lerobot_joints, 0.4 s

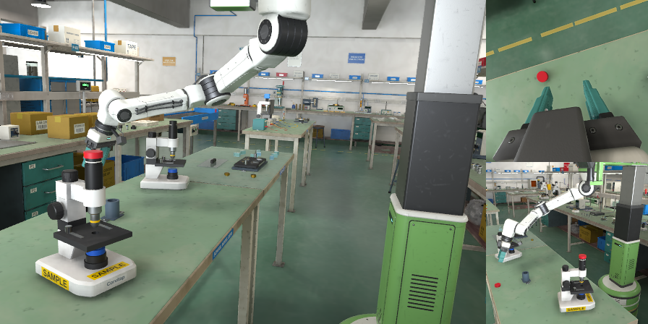R joints 45 65 -102 90 45 -68 62, 957 -27 147, 37 -3 -93, -10 -99 -1, 57. Torso joints 572. Base. Camera 137 1107 422, 25 -95 -19, -96 -26 5
{"j1.pos": 44.5, "j2.pos": 65.2, "j3.pos": -101.7, "j4.pos": 89.8, "j5.pos": 45.4, "j6.pos": -67.7, "j7.pos": 61.8, "grip.pos": 61, "t1.pos": 572.1, "forward.pos": 0.0, "left.pos": 0.0, "turn_left.pos": 0.0}

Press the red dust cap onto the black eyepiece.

{"j1.pos": 31.6, "j2.pos": 61.1, "j3.pos": -102.3, "j4.pos": 73.0, "j5.pos": 45.1, "j6.pos": -58.1, "j7.pos": 58.0, "grip.pos": 61, "t1.pos": 572.0, "forward.pos": 0.0, "left.pos": 0.1, "turn_left.pos": 0.0}
